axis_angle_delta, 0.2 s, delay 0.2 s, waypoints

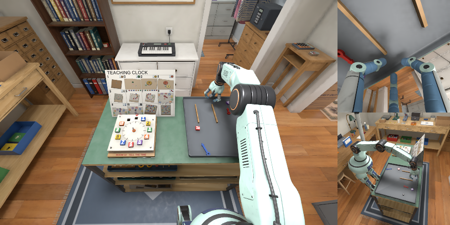R 719 -90 66, 17 0 -98, 90 41 16, 39, tips 0 -28 146, 24 14 147, -23 13 147. Base. Head 0 50. Camera 47 214 702, 64 0 -77, 0 -100 0

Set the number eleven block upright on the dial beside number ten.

position: 0.0 -0.3 0.0; rotation: 1.00 -0.02 -0.04 0.2; gripper: 3.8; thumb: 0.0 0.0 0.0; index: -0.1 0.0 0.0; middle: 0.0 0.0 0.0
base: -0.2 -5.0 -0.1
head: 0.9 0.2
